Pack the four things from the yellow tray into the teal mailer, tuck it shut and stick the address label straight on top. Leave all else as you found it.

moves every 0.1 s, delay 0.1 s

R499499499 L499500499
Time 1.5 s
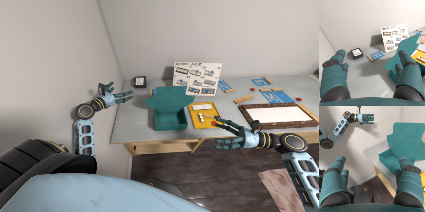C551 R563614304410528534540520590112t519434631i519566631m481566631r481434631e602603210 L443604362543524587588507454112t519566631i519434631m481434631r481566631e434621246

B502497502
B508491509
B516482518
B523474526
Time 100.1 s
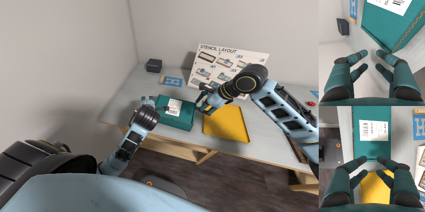C551 R545599330471591529531481593020t518482631i519518631m481518631r481482631e606574258 L482610340492565576508576436018t519517632i519483631m481483631r481516631e442622258

hold
hold
hold
hold
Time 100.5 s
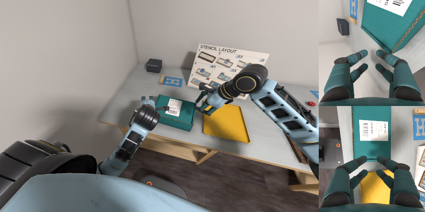C551 R545599330471591529531481593020t518482631i519518631m481518631r481482631e606574258 L482610340492565576508576436018t519517632i519483631m481483631r481516631e442622258

hold
hold
hold
hold
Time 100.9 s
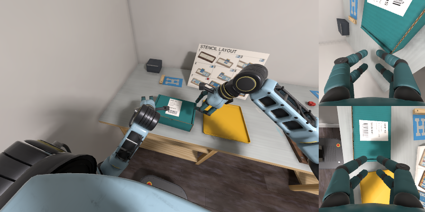C551 R545599330471591529531481593020t518482631i519518631m481518631r481482631e606574258 L482610340492565576508576436018t519517632i519483631m481483631r481516631e442622258

done
